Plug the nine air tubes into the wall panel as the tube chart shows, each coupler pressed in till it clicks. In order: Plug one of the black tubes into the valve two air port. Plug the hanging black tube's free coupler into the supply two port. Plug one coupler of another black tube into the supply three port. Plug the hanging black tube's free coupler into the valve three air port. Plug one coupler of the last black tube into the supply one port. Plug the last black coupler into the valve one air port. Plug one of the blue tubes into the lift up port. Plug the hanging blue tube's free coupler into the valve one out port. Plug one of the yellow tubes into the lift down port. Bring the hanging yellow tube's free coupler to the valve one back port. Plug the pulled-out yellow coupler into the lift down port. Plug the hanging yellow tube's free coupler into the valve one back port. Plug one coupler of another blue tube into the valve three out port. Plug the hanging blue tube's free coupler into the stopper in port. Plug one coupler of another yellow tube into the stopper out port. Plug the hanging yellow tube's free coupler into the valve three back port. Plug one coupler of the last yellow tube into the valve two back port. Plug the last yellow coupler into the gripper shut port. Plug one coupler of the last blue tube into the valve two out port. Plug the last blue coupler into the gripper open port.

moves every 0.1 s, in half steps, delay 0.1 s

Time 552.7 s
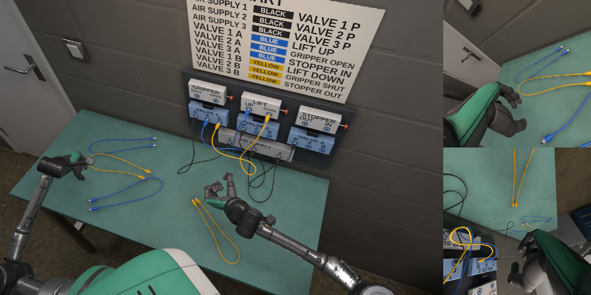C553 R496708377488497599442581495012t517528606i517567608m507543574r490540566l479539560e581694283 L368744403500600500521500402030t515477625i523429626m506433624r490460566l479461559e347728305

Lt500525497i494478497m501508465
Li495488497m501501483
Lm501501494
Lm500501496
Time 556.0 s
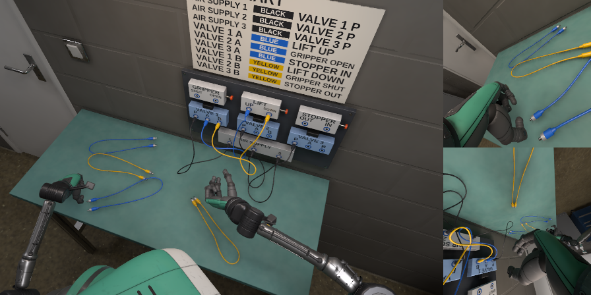C553 R496708377487497599441581494030t515524624i523569625m506568625r490540565l478539559e581694282 L364763392500600500522500402016t517476606i517433608m506457575r490460566l479461559e350744290

Rt500499500i500501500m500501500r500500501 Lt501498499i501504499m500500498r500500499l500500499
Lt500500499i500501500m500499500r500500501l501500500
L501502498t500498500i500499500r500500501
L508518495502494501500m500500501r500500501l500500501e498498492
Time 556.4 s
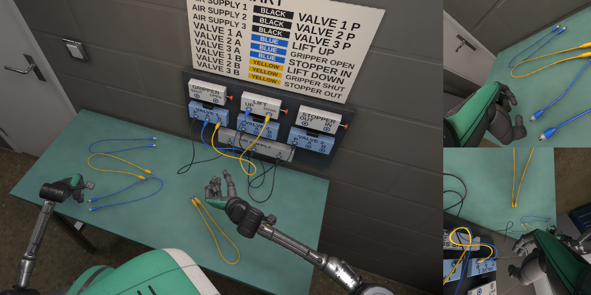C553 R496708377487497599441581494028t515525624i523568625m506568625r490540566l478540559e581694282 L364763392500600500522500402012t517473606i518435608m506457574r490460566l479461559e350744290

L516536494502490501500e500502488
L519544493499488502500
R500498500 L517542492500488500500
L510536495500492500500
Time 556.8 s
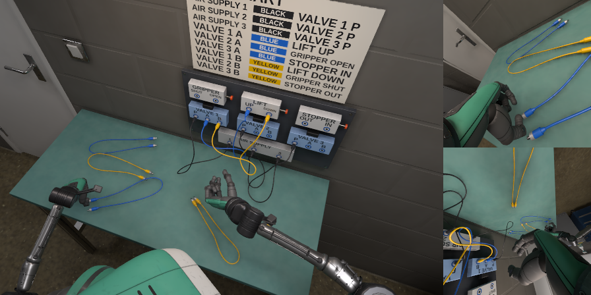C553 R496708377487497599441581494028t515525624i523569625m506568625r490540566l478540559e581694282 L367770391499600500529500404012t517472606i518434608m506457574r490460566l478461560e350744289

L502526501
L498514506
L497508508
L496508509
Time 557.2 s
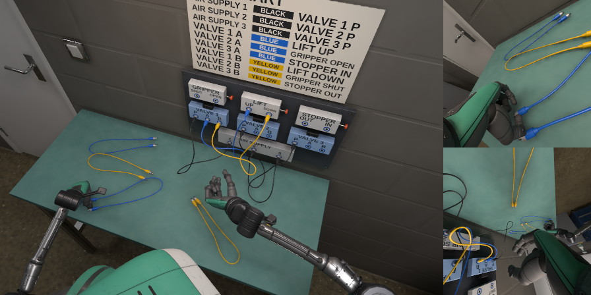C553 R496708377487497599441581494028t515525624i523569625m506568625r490540566l478540559e581694282 L368775391500600500531500405011t517472606i518434608m506457574r490460566l478461560e351745288

L495508508
L498510503
L500510500
L501508498
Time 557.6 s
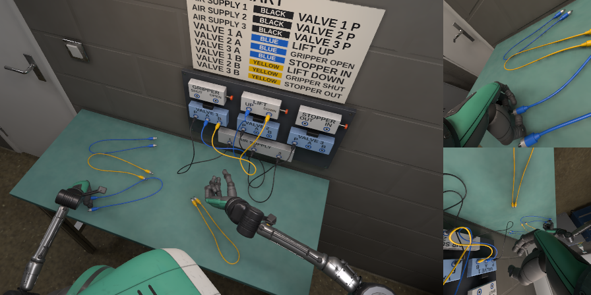C553 R496708377487498599441581494028t515525624i523569625m506568625r490540566l478540559e581694282 L367777393500600500531500405011t517472606i518434607m506457574r490460566l478461560e351745289

hold
hold
Lt501498501i500502501
Lt500495501i500504501
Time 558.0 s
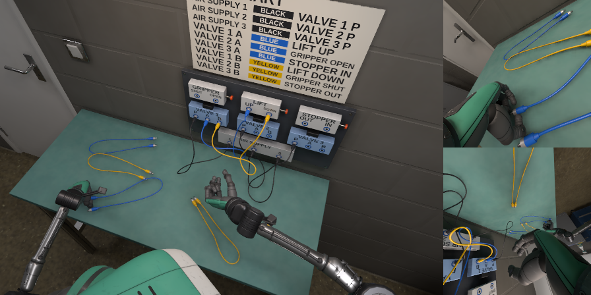C553 R496708377487497599441581494028t515525624i523569625m506568625r490540566l478540559e581694282 L367777393500600501531501405011t517472606i518434607m506457574r490460566l478461560e351745289

hold
Li500504501
Li501504501
L498506499t501499500i501505501
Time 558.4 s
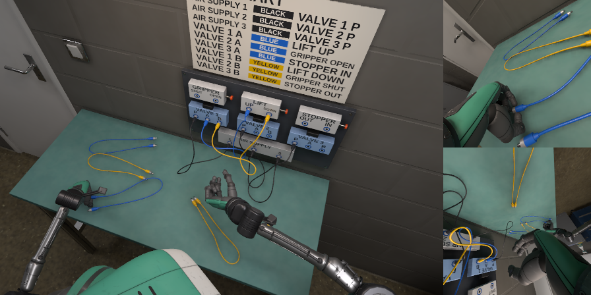C553 R496708377487497599441580494028t515525624i523569625m506568625r490540566l478540559e581694282 L367777393500600501531501405004t517467607i518438607m506457574r490460566l478461560e351745289

L499504497t501498500i501505501
Lt501501500i499500500
Lt500498498i500502498m500500499r500500499l501500499
Lt501494496i501505496m500500497r500500497l501500497
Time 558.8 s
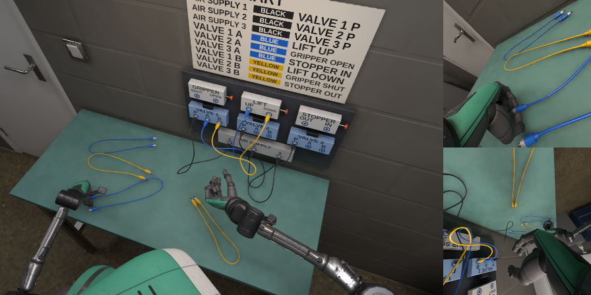C553 R496708377487497599441581494028t515525624i523569625m506568625r490540566l478540559e581694282 L367776393500600501531501405003t518467607i518441608m506457574r490460566l478461560e351745289

Lt501492496i502508496
Li501507497m500500497r500500497l501500497
Lt500492497i501507498m500500497r500500497l501500497
Lm500500497r500500497
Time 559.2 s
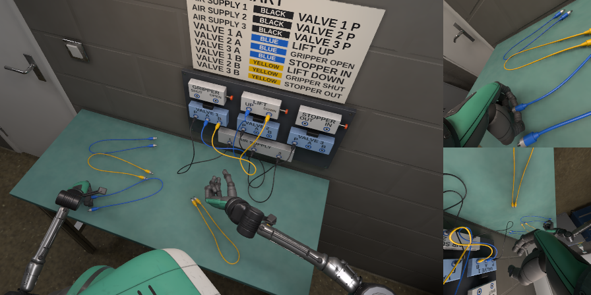C553 R496708377487497599441581494028t515525624i523569625m506568625r490540566l478540559e581694282 L367777392500600500531500405001t518466605i519443606m506457571r490460563l479461556e351745289

Li501507498m500500497r500500497l500500498
L500502500t501491496i501508497m500500497r500500497l500500498
hold
Lm500500497r500499498l500499498
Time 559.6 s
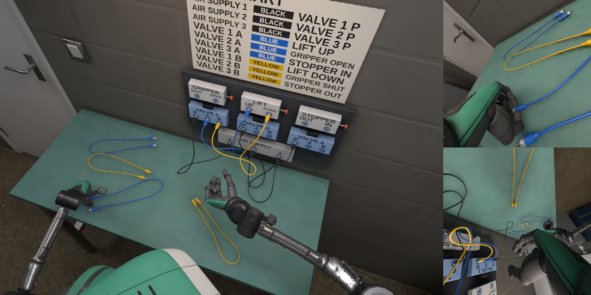C553 R496708377487497599441581494028t515525624i523569625m506568625r490540566l478540559e581694282 L367777392500600500531500405001t517465606i519443607m506457567r491460559l479461553e351745289

hold
Le507512500
Lm500499498r499499499l500499499e521532501
Le531544504
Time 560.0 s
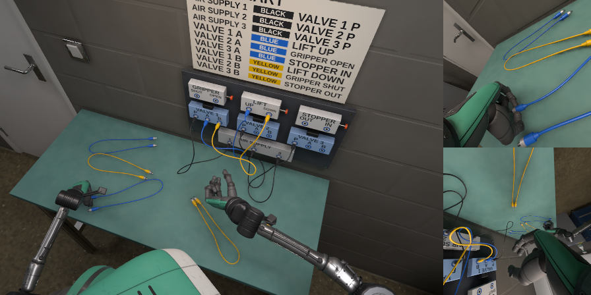C553 R496708377487497599441581494028t515525624i523569625m506568625r490540566l478540559e581694282 L367777392500600500531500405001t517465606i519443607m506457564r491460558l479460552e352746289

Le536548507
Lm500499500r500499499l500499499e538546508
L500500500
L500494500
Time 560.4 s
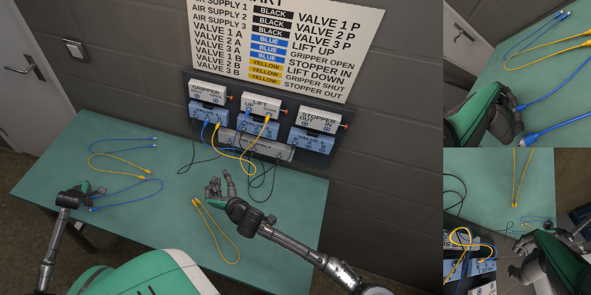C553 R496708377487497599441581494028t515525624i523569625m506568625r490540566l478540559e581694282 L367776393500600501531501405001t517465606i519443607m506455563r490458556l478459551e359756290

L500482500i501508496r500498499
L500464500
L502444494
L508428491
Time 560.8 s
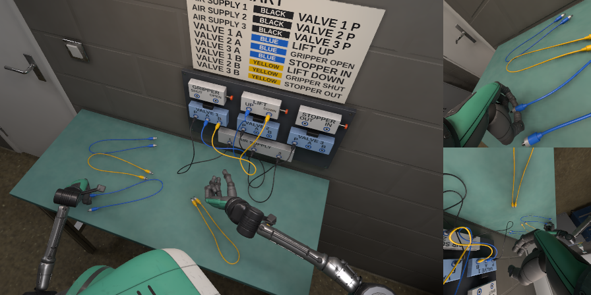C553 R496708377487498599441581494028t515525624i523569625m506568625r490540566l478540559e581694282 L367772392500600500531500405001t517465606i518443607m506455563r490457555l478458550e359756291

L532436495497512501500e479472525
L562456500494526501500e480468530
L579468504492534502500e485468538
L587466506493536500500e488466544
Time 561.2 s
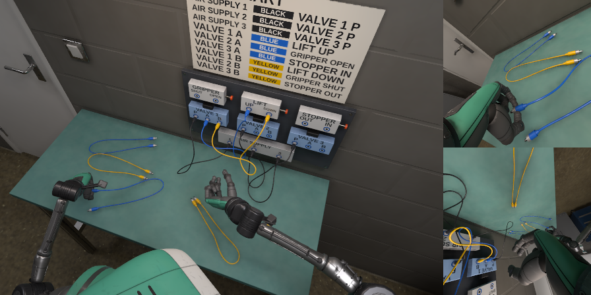C553 R496708377487497599441581494028t515525624i523569625m506568625r490540566l478540559e581694282 L376760391498600498519498402001t517465606i518443607m506455563r490457555l478458550e356751296

L588468505491536499500
L589468503491536499500
L590466504493536500500
L589466506493538500500
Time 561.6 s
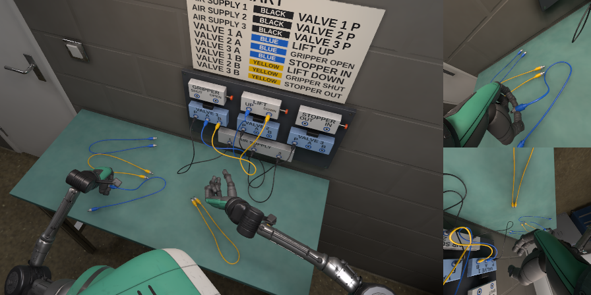C553 R496708377487497599441581494028t515525624i523569625m506568625r490540566l478540559e581694282 L395753392496600492493492401001t517465606i518443607m506455563r490457555l478458550e353742307

L587468506493536500500e497434555
L585468505491536499500e503440554
L580468505492534497500
L576472504494530498500
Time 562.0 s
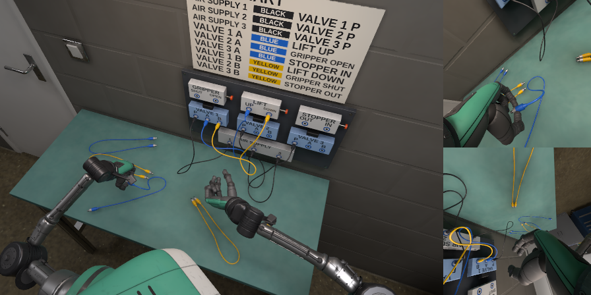C553 R496708377487498599441581494028t515525624i523569625m506568625r490540566l478540559e581694282 L413746392492599487467485407001t517465606i518443607m506455563r490457555l478458550e352728319

L578472505494530498500
L586470504494534498500
L590468504494538498500
L590466504493538500500
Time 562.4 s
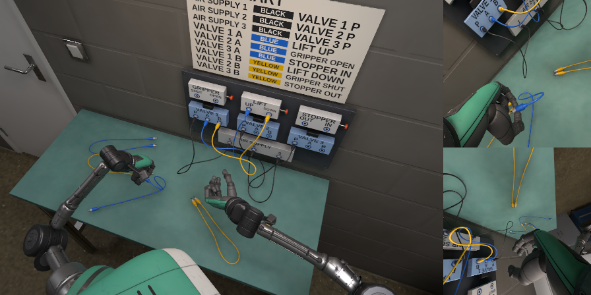C553 R496708377487498599441581494028t515525624i523569625m506568625r490540566l478540559e581694282 L430740393488598485446481418001t517465606i518443607m506455563r490457555l478458550e363730333

L590466504492536502500e578490563
L590468501492536502500e569472555
L590468501493536500500e562460548
L589468503493536500500e567460544
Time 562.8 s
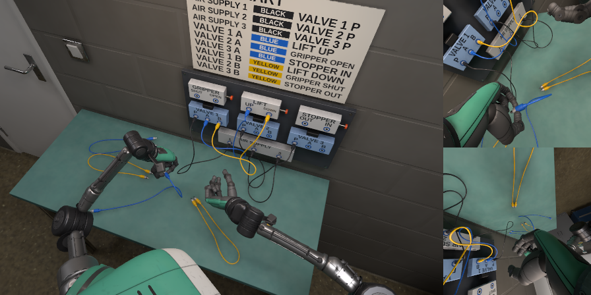C553 R496708377487497599441581494028t515525624i523569625m506568625r490540566l478540559e581694282 L449733393482597483426475438001t517465606i518443607m506455563r490457555l478458550e380728347

R487502501 L589466503493536500500e570456539
R463510505 L589466503493536500500e576458533
R445516507501500498500 L587468502494536498500e580454528
R440518508 L586470504491536499500e582450520
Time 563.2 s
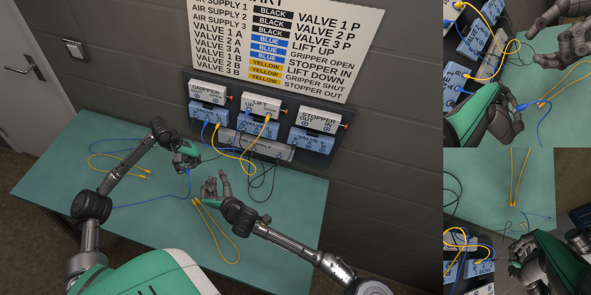C553 R491710378487498599441581494028t515525624i523569625m506568625r490540566l478540559e580694285 L468726394476596483412471461001t517465606i518443607m506455563r490457555l478458550e396719355

R453512505 L577470503493532500500
R478506500 L561478502496524499500t501492497i502509495
L542486498498516499500
L522492500498510499500
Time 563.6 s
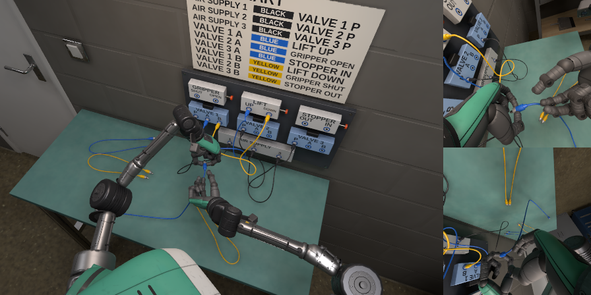C553 R483712379487497599441581495028t515525624i523569625m506568625r490540566l478540559e574694293 L483721394472595483406470482001t517465606i519443607m506455563r490457555l478458550e413710358

L507494500
hold
hold
hold
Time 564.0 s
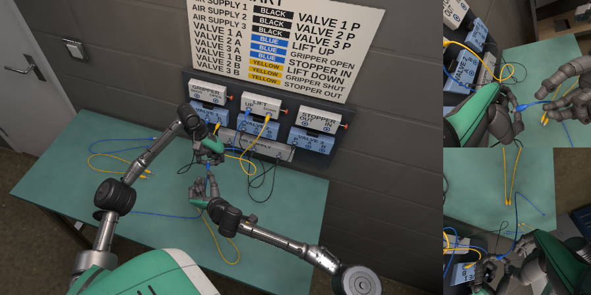C553 R483712379487497599441581494028t515525624i523569625m506568625r490540566l478540559e574694293 L484720394472595484406470486001t517466606i519443607m506455563r490457555l478458550e417708358

hold
hold
hold
hold
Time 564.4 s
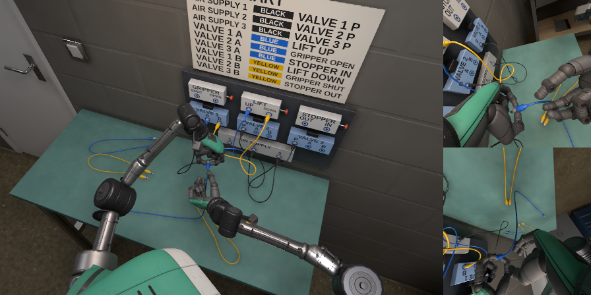C553 R483712379487497599441581495028t515525624i523569625m506568625r490540566l478540559e574694293 L484720394472595484406470485001t517466606i519443607m506455563r490457555l478458550e416708358

hold
hold
hold
hold
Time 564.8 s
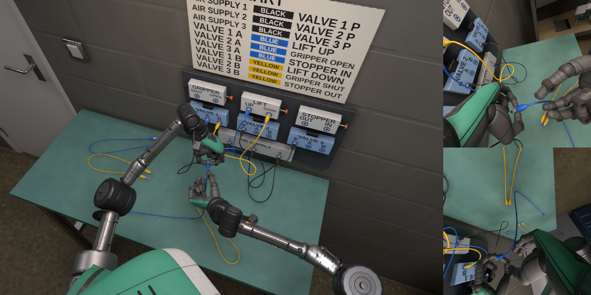C553 R483712379487497599441581495028t515525624i523569625m506568625r490540566l478540559e574694293 L484720394472595484406470485001t517466606i519443607m506455563r490457555l478458550e416708358

hold
hold
hold
hold
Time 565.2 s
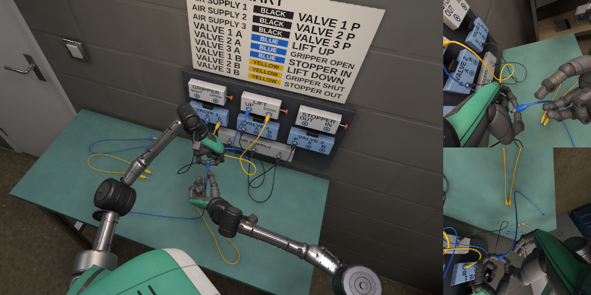C553 R483712379487497599441581495028t515525624i523569625m506568625r490540566l478540559e574694293 L484720394472595484406470485001t517466606i519443607m506455563r490457555l478458550e416708358

R494498513494508498500
R490496527488514500500
R486496532487518498500 L500500500
R489498531487518498500e461474530
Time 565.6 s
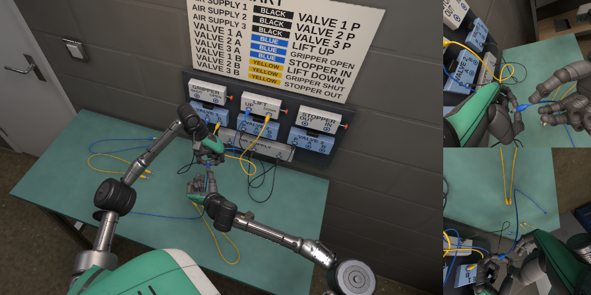C553 R482712383494503600441581494028t515525624i523569625m506568625r490540566l478540559e571692296 L484720394472595484406470485001t517466606i519443607m506455563r490457555l478458550e416708358

R498502532491510499500
R506506530
R515512521
R518514512
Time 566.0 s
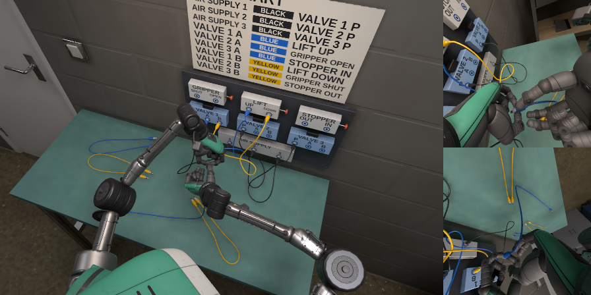C553 R483713389500508600441581493028t515525624i523569625m506568625r490540566l478540559e565690301 L484720394472595484406470485001t517466606i519443607m506455563r490457555l478458550e416708358

R516512505
R511506502
hold
hold
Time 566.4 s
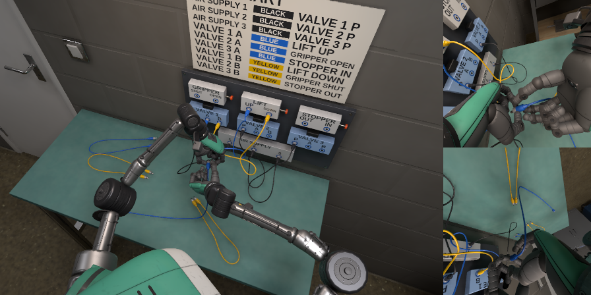C553 R486715391500508600441581493028t515525624i523569625m506568625r490540566l478540559e567692300 L484720394472595484406470485001t517466606i519443607m506455563r490457555l478458550e416708358

hold
hold
Rt500501500i500499500m500499500
Rt500504500i500495500m500496500
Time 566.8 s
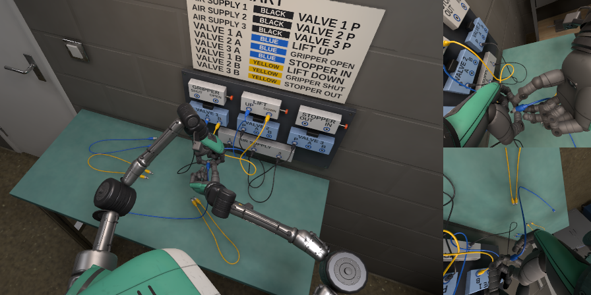C553 R486715391500508600441581493028t515525624i523569625m506568625r490540566l478540559e567692300 L484720394472595484406470485001t517466606i519443607m506455563r490457555l478458550e416708358

hold
Rt500504500i500495500m500496500
Rt500503500i500495500m500496500
Rt500503500i500495500m500496500
